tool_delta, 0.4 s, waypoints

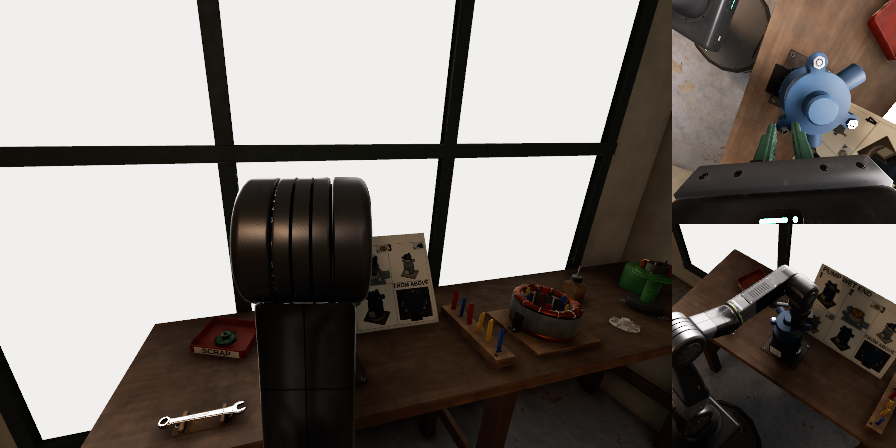R 37 366 570, 0 100 0, -69 0 73, 21. Base. Camera 1350, 0 30 95, 100 0 0

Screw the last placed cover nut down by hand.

R500500500500500466479
